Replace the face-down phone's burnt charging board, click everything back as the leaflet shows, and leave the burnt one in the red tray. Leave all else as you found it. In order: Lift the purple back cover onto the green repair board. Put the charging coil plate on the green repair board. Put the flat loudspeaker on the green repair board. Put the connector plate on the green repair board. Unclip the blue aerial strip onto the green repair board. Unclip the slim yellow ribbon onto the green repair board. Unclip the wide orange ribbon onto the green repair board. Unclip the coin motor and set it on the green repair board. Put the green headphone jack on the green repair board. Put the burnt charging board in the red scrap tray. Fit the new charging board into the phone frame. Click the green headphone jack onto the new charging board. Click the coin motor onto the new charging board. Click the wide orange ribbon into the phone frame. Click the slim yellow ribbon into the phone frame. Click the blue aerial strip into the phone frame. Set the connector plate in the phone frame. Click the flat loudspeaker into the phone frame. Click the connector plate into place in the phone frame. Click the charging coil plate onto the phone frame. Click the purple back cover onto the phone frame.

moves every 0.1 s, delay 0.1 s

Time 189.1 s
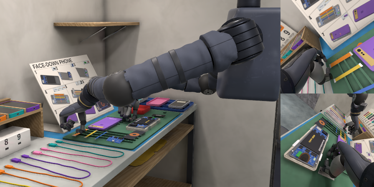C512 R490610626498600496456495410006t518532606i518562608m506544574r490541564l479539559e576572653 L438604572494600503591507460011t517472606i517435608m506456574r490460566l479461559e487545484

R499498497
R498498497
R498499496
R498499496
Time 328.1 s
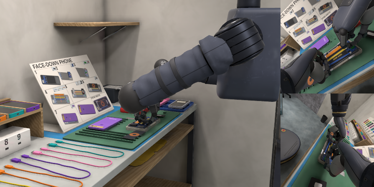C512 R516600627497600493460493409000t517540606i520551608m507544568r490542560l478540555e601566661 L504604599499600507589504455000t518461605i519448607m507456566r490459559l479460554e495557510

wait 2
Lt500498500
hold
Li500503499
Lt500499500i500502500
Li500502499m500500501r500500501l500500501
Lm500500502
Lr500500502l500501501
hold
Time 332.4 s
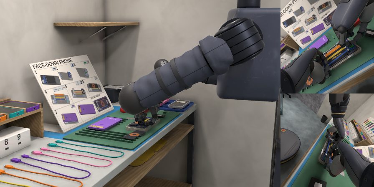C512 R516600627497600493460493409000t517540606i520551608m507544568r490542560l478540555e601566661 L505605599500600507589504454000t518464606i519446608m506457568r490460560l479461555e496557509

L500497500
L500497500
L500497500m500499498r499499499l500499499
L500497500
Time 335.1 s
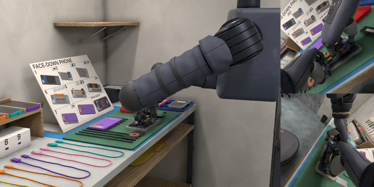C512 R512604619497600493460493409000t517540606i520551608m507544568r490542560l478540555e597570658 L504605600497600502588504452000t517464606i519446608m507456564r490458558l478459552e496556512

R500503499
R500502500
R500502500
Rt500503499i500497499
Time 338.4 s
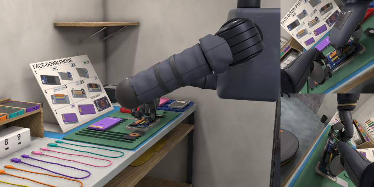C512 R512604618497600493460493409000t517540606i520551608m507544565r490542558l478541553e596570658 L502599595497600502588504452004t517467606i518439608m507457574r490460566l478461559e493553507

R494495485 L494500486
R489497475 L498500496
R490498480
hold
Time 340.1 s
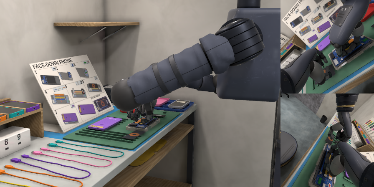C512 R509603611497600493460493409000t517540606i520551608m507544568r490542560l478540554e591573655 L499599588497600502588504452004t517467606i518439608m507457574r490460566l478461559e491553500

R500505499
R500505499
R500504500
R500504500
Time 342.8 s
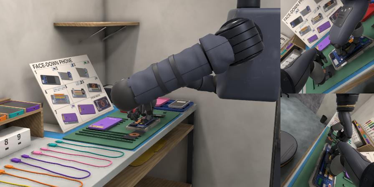C512 R509602611497600493460493409000t516541606i519550607m507545563r489543556l478542551e591573656 L499599588497600502588504452004t517467606i518439608m507457574r490460566l478461559e491553500

R500500500
hold
Rt502505497i501495497m500501498r500501498l500501499
Rt501501499i500499499m500500499r500500499l501501500
Rm500499502r500499501l501499502
Rt501501499m500499504r500498503l501498503
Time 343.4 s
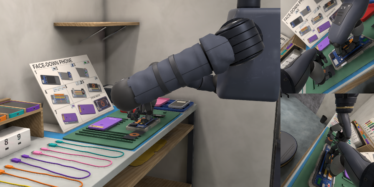C512 R509601611497600493460493409000t517540606i519551608m507545562r490543555l478542550e591573656 L499599588497600502588504452004t517467606i518439608m507457574r490460566l478461559e491553500

Ri501499499m499499504r500499504l501499503
Rm499500503r500499503
R500499500m500500502l501500502
R500493500t500498500i499503500m500500503r500500502
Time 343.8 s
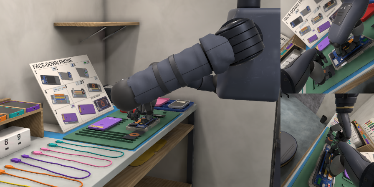C512 R509602611497600493460493409000t517540606i520551607m506544567r490542560l479541554e591572656 L499599588497600502588504452004t517467606i518439608m507457574r490460566l478461559e491553500

R500487501t500491502i498511501m500499505r500500502l501499504
R497487505t500487500i498516501m500500506r500500502l500499504
R493490511501501500500t500489500i498513500m500500505r500500502l500499504
R488495521m500500502r500500502l500500502
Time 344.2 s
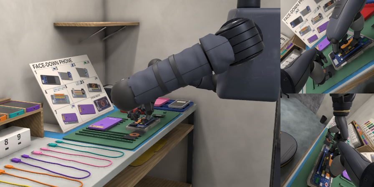C512 R508598612497600494460493409005t517532607i518561608m506543572r490542562l479540557e590571657 L499599588497600502588504452004t517467606i518439608m507457574r490460566l478461559e491553500

R483498530502500499500m500500501r500500502l500500501
R481500534502500499500
R481501534502501499500i500499500r500499501
R482505532502501499500r500499501
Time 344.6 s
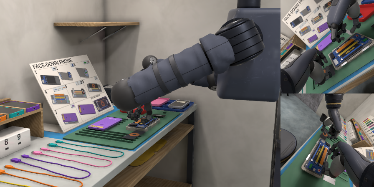C512 R502596623498600496459495409015t517526606i517568608m506544574r490542564l478539559e585568659 L499599588497600502588504452004t517467606i518439608m507457574r490460566l478461559e491553500

R484510528
R488516520502500500500r500499501
R493519512
R497517506501500500500r500500501
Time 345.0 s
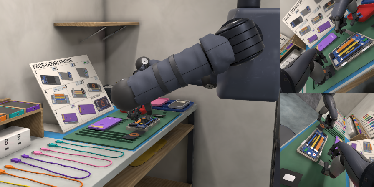C512 R495600635499600498458498409014t517526606i517567608m506544574r490540565l478539559e579567659 L499599588497600502588504452004t517467606i518439608m507457574r490460566l478461559e491553500

R500513502
R500507500
R500503499
hold
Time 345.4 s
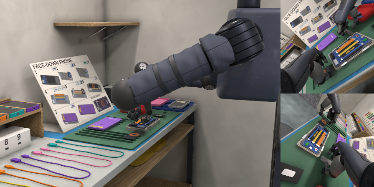C512 R494606636499600498458498409014t517526606i517567608m506544574r490540566l478539559e579568658 L499599588497600502588504452004t517467606i518439608m507457574r490460566l478461559e491553500

hold
hold
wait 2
R500504500501500499500
R500509500502499499500
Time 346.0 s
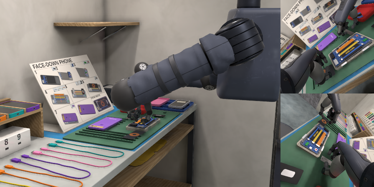C512 R494606636499600499458498409014t517526606i517567608m506544574r490540566l478539559e579568658 L499599588497600502588504452004t517467606i518439608m507457574r490460566l478461559e491553500

R500509499
R500506500501500500500
R500505500
R500504500
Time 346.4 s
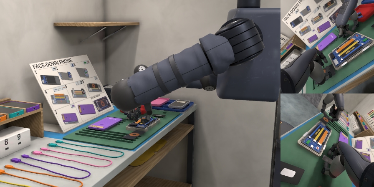C512 R494610636500600501459501409014t517526606i517567608m506544574r490540566l478539559e579569657 L499599588497600502588504452004t517467606i518439608m507457574r490460566l478461559e491553500

hold
Rt500501500
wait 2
Rt501508500i501493501
R501503500t500503500i500499500
Rt500503499i500497499m500500498r500500498l501500499
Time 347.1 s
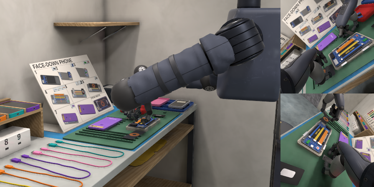C512 R494610636500600500459500409012t517528606i517566607m506544574r490540566l478539559e579569657 L499599588497600502588504452004t517467606i518439608m507457574r490460566l478461559e491553500

Rt500502498i500496498m500500497r500500497l501500497
Rm500500497r500500497
Ri500497500m500500497r500500497l501500497
R501500501t500501500i500497500m500500497r500500497
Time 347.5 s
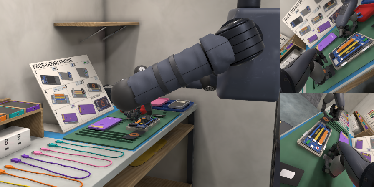C512 R494610636500600500459500409006t518532605i518563606m506544571r490540563l479539557e579569657 L499599588497600502588504452004t517467606i518439608m507457574r490460566l478461559e491553500

R501498501t500502500m500500497r500500497l500500498 L500500500
R501495501m500500497r500500497l500500498
R500493501t500503499i500497500m500500497l500501498
R500492500t500503500i500497500m500500497r500501498
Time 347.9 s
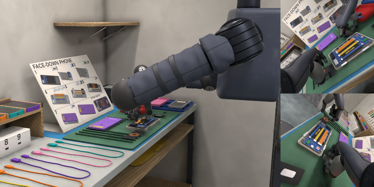C512 R495609636500600501459501409004t518534605i518561606m506544568r490540560l479540554e579569657 L499599588497600502588504452004t517467606i518439608m507457574r490460566l478461559e491553500

R500491499r500501498l500501499
R500493500t500499501i500501501m500500509r500500507l500499507
R500496500t500500501i500499500m500500508r500500507l500499506
Rt500501501i500498501m500500507r500500506l500499505
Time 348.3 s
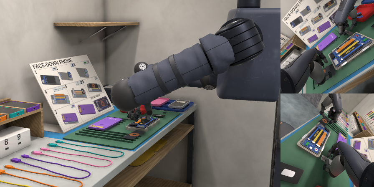C512 R494606636500600501459501409000t518536605i518559606m506543567r490540560l479540554e579568658 L499599588497600502588504452004t517467606i518439608m507457574r490460566l478461559e491553500

Rt500501500i500499500
Ri500500501
Ri500499500
Rt500503499i500497499m500500498r500500498l500500498
Rt500499500i499500500m500500501r500500501l500500501
Rt500501499i500498499m500501500r499500500l501500500
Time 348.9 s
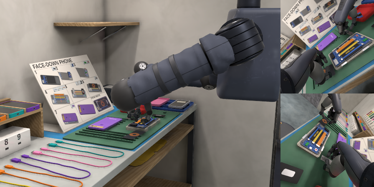C512 R494606636500600501459501409000t518537605i519557607m507543573r490540565l478539558e579568658 L499599588497600502588504452004t517467606i518439608m507457574r490460566l478461559e491553500

Rt500498501i500500501m500501501r500500501l501500501
Rt500501500i500498500m500500499r500500499l500500499
Rt500500501i500501501
Rm500500501r500500501l500500501
Rt500498501i500503500
Rt500490501i499510500r500500501
Rt500490501
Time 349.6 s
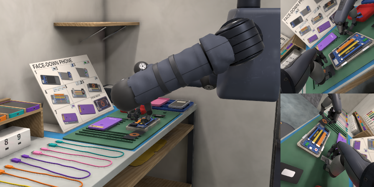C512 R494606636500600501459501409000t518536606i519558608m507544574r490540566l479539560e579568658 L499599588497600502588504452004t517467606i518439608m507457574r490460566l478461559e491553500

R500500500499500500500i499507500
Rt499497500
R500501500499500501500t500499499
hold
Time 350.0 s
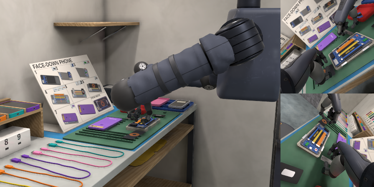C512 R494606636500600500459500409013t517527607i518567608m507544574r490540566l479539560e579568658 L499599588497600502588504452004t517467606i518439608m507457574r490460566l478461559e491553500

R500500500499500500500
R500500500
hold
hold
hold
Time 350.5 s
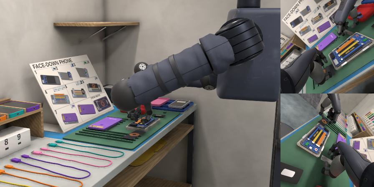C512 R494606636500600499459499409014t517527606i517567608m507544574r490540566l479539560e579568658 L499599588497600502588504452004t517467606i518439608m507457574r490460566l478461559e491553500

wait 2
R500505498501499500500
R500509497502498499500
R500509498502498499500
R499506500
R500505500
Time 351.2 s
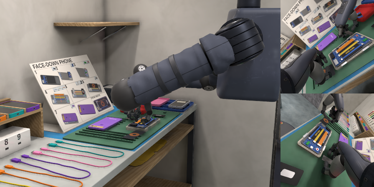C512 R494609636501600501461501408014t517527606i517567608m507544574r490540566l479539560e578569657 L499599588497600502588504452004t517467606i518439608m507457574r490460566l478461559e491553500

R500504500
hold
hold
Rt500504500i500497501
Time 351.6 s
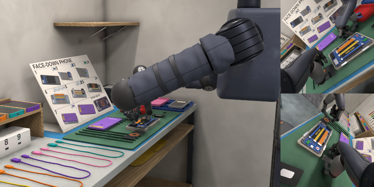C512 R494610635500600501461501408013t517527606i518567607m507544574r490540566l479539560e578569657 L499599588497600502588504452004t517467606i518439608m507457574r490460566l478461559e491553500

Rt500509500i501493501
R501503501t500502500i500498500m500500499r500500499l500500499
Rt500503499i500496499m500500497r500500497l501500497
Rt500502499i500497499
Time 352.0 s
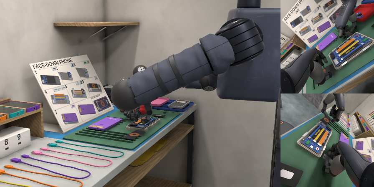C512 R494610635500600500461501408007t517532606i518564607m507544574r490540566l479539559e578569657 L499599588497600502588504452004t517467606i518439608m507457574r490460566l478461559e491553500

Rm500500497r500500497l501501497
Ri501496499m500500497r500500497l501500497
R501500501m500500497r500500497
R501497501t501502499m500500497r500500497l500500498
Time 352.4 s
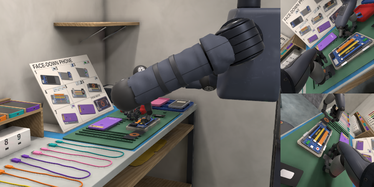C512 R494610635500600500461501408005t517533606i518564607m507544570r490540562l479539555e578569657 L499599588497600502588504452004t517467606i518439608m507457574r490460566l478461559e491553500

R501495501i500496499m500500497r500500497l500500498
R500493500t500504498m500500497l500500498
R500491500t500504498m500500497r500501498l500501498
R500491500i501496499m500500497
